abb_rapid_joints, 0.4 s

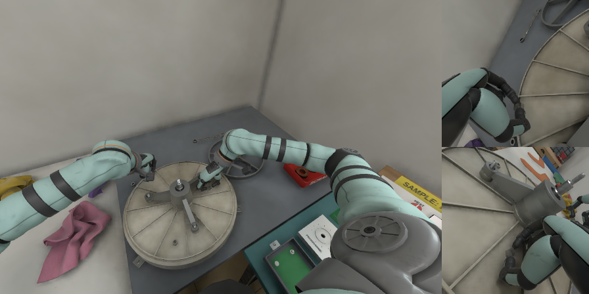R joints 40 62 -43 107 114 -72 -26, 424 -197 46, 0 0 -100, 10 99 0, 8, tips 15 24 91, 16 53 92, 5 37 53. L joints 71 28 -63 90 68 -77 64, 533 -35 92, 0 0 -100, -84 55 0, 3, tips 15 -27 91, 16 -48 92, 5 -38 53. Torso joints 277. Base. Head -30 38. Camera 116 -44 561, 62 -39 -68, -49 -87 4
T_ROB_R: MoveAbsJ [40.0,62.4,-42.9,106.8,114.0,-71.8,-25.9], vmax, fine, tool0;
T_ROB_R: g_MoveTo 8.4;
T_ROB_R: Set_thumb [14.6,24.3,90.5];
T_ROB_R: Set_index [16.1,53.2,92.1];
T_ROB_R: Set_middle [5.3,37.4,53.4];
T_ROB_L: MoveAbsJ [71.1,28.2,-62.9,89.8,68.0,-76.9,64.4], vmax, fine, tool0;
T_ROB_L: g_MoveTo 3.3;
T_ROB_L: Set_thumb [14.7,-26.9,90.7];
T_ROB_L: Set_index [16.1,-47.9,92.2];
T_ROB_L: Set_middle [5.4,-37.5,53.0];
Set_torso [277.2];
Set_base [0.0,0.0,0.0];
Set_head [-29.6,38.2];

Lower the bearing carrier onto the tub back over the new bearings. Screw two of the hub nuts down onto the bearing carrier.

T_ROB_R: MoveAbsJ [42.1,64.3,-42.4,108.4,116.5,-73.2,-23.6], vmax, fine, tool0;
T_ROB_R: g_MoveTo 11.7;
T_ROB_R: Set_thumb [14.6,22.4,90.5];
T_ROB_R: Set_index [15.3,57.5,91.4];
T_ROB_R: Set_middle [5.2,36.0,60.8];
T_ROB_L: g_MoveTo 0.0;
T_ROB_L: Set_thumb [15.7,-35.5,86.9];
T_ROB_L: Set_index [16.9,-39.2,87.4];
T_ROB_L: Set_middle [5.4,-37.6,53.0];
Set_base [0.0,0.1,0.0];
Set_head [-29.7,38.1];
